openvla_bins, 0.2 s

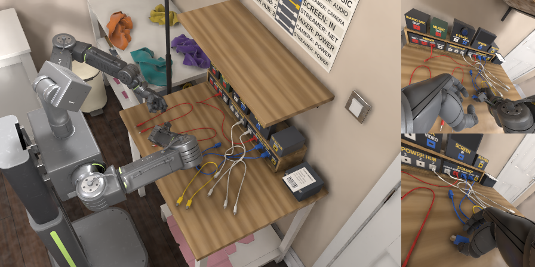R -63 94 1672, 3 40 92, 96 25 -15, 23, tips 12 21 104, 20 57 105, 5 57 106, -8 34 55, -18 33 50. L -174 -83 1594, 20 97 -15, -79 7 -61, 9, tips 14 -24 91, 14 -56 92, 5 -37 62, -8 -34 55, -18 -33 50. Base. Camera 1395, 4 -62 -78

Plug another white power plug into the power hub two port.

128 124 122 128 128 128 75 128 128 128 128 128 128 128 128 128 128 128 128 128 128 128 128 128 128 128 128 128 30 128 128 128 128 128 128 128 128 128 128 128 128 128 128 128 128 128 128
